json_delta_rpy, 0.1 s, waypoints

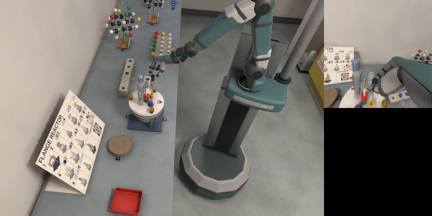R 248 -478 312, 52 -22 -82, -30 -95 7, 5, tips 15 32 124, 16 58 125, 7 45 63. Base. Camera 1177 -126 1173, -64 -20 -74, -35 93 5

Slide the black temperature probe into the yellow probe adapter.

{"arm": {"position": {"x": -0.5, "y": 0.7, "z": -3.2}, "rotation": {"roll": 0.0, "pitch": 0.0, "yaw": -0.1}, "grip": 0.00, "thumb": {"thumb_x": 0.0, "thumb_y": 6.2, "thumb_z": -1.4}, "index": {"index_x": 1.0, "index_y": -6.1, "index_z": -1.5}, "middle": {"middle_x": 0.0, "middle_y": 0.0, "middle_z": -0.1}}, "base": {"forward": -0.2, "left": 0.0, "turn_left": 0.0}}
